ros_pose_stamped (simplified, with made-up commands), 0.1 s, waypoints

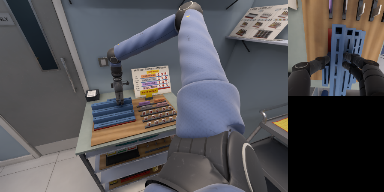R 712 -514 997, 3 4 -100, -83 56 0, 38, tips 0 -30 176, 15 30 178, -15 30 178. Base. Head -51 33. Camera 111 -78 1516, 52 -65 -56, -78 -62 0
pose: {position: {x: 0.7119, y: -0.5141, z: 0.9973}, orientation: {x: -0.469, y: 0.883, z: 0.013, w: 0.021}}
gripper: {position: 0.0376}
thumb: {thumb_x: 0.0000, thumb_y: -0.0300, thumb_z: 0.1765}
index: {index_x: 0.0152, index_y: 0.0302, index_z: 0.1777}
middle: {middle_x: -0.0152, middle_y: 0.0301, middle_z: 0.1782}
base: {forward: 0.0000, left: 0.0000, turn_left: 0.000}
head: {pan: -0.897, tilt: 0.582}

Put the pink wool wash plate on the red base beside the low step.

pose: {position: {x: 0.7114, y: -0.5137, z: 0.9976}, orientation: {x: -0.469, y: 0.883, z: 0.014, w: 0.029}}
gripper: {position: 0.0457}
thumb: {thumb_x: 0.0000, thumb_y: -0.0344, thumb_z: 0.1764}
index: {index_x: 0.0152, index_y: 0.0332, index_z: 0.1777}
middle: {middle_x: -0.0152, middle_y: 0.0335, middle_z: 0.1782}
head: {pan: -0.892, tilt: 0.582}
